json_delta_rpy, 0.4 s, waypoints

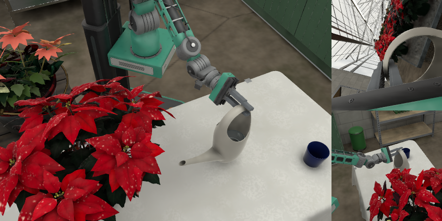R 618 -432 321, 82 -57 -1, -29 -40 -87, 12. Camera 600 -1176 1163, -22 60 -77, 94 34 -1

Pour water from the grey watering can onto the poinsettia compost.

{"arm": {"position": {"x": 36.8, "y": -57.3, "z": 39.7}, "rotation": {"roll": 2.5, "pitch": -2.3, "yaw": -16.6}, "grip": 0.00}}
